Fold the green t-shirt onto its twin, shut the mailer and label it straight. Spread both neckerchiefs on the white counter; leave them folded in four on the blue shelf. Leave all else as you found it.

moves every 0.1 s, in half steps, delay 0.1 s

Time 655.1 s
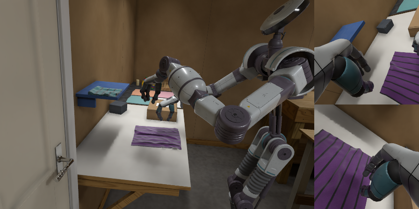C518 R524642605497600500400497507026t521535653i530581655m506582655e624609691 L498593550492600501575506434023t522463653i530419654m506420654e576577440

R505516508 L538568503502472498500t500502501m500499500
R505516508 L538572503500472496500
R504514506 L536570503500472496500
R502516506 L534570505500472496500e520536505
R502516506 L534572505502472496500i500499500e520536505
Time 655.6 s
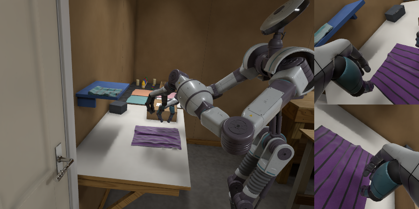C518 R525646607497600500400497507026t521535653i530581655m506582655e627610693 L508611551495600501589504455025t521465653i530419654m506419654e583588440

R504516504 L532570504500472498500
R504516504 L532570504500474498500
R504514502 L530566504500478498500
R502516504 L530568502500482498500
R502518502 L530568502500486500500
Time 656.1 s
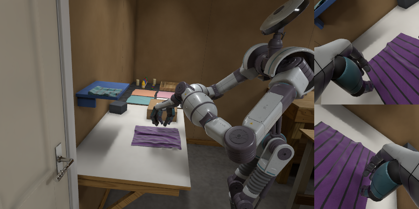C518 R526650608497600500400497507026t521535653i530581655m506582655e629610693 L516629552498600501597502477026t521465654i530418654m506419654e589598442

R502516504e502498504 L528564504500490500500
R504514502 L524560504498490500500
R502512502 L522556502498490500500e518522505
R502512502 L520552503500492500500
R500510502 L516546501500494500500
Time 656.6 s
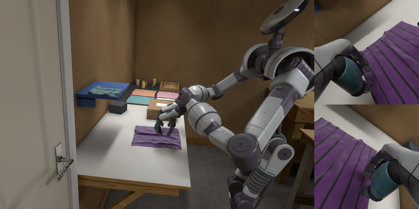C518 R527654609497600500400497507026t521535653i530581655m506582655e631611694 L523645553498600501599502487026t521465654i530418654m506419654e595607443

R502512500 L514542501500494500500
R502510500 L512534501500494500500
R502508500 L510530503500494500500
R500506502 L508526503
R500504500 L506518502
